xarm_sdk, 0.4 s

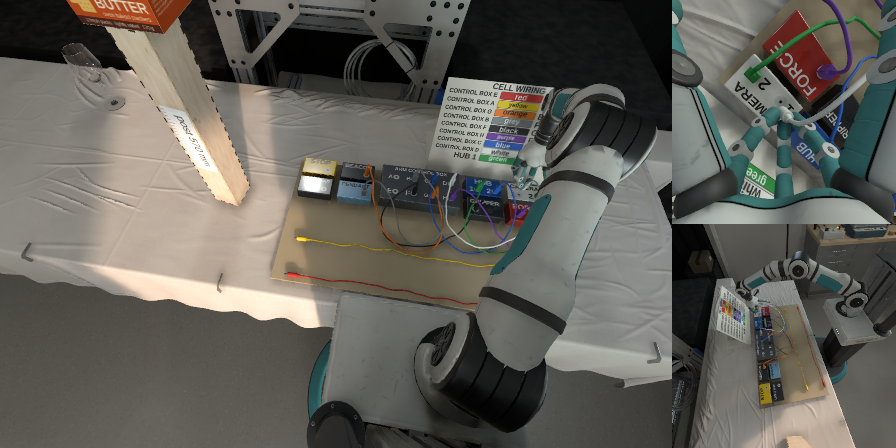R 640 -286 104, -26 -14 -96, 6 99 -16, 83, tips 0 -118 127, 112 -37 129, 5 13 148, -10 14 146, -8 -7 147. Base. Camera 7 196 870, 46 8 -88, 17 -99 0
arm.set_servo_cartesian([640.4, -286.2, 104.0, -170.5, -14.4, 174.3])
arm.set_gripper_position(447)
arm.move_thumb(0.0, -118.3, 126.9)
arm.move_index(111.8, -36.6, 129.0)
arm.move_middle(5.3, 12.8, 148.1)
arm.move_ring(-9.7, 13.6, 146.2)
arm.move_little(-8.2, -7.3, 147.0)
base.move(0.0, 0.0, 0.0)

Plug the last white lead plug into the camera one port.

arm.set_servo_cartesian([639.2, -289.6, 94.3, -171.8, -20.3, 173.2])
arm.set_gripper_position(369)
arm.move_thumb(0.0, -118.3, 126.6)
arm.move_index(111.6, -36.5, 129.2)
arm.move_middle(-2.9, 0.8, 140.2)
arm.move_ring(-9.9, 13.4, 146.8)
arm.move_little(0.8, 0.8, 140.5)
base.move(0.0, -0.1, 0.0)
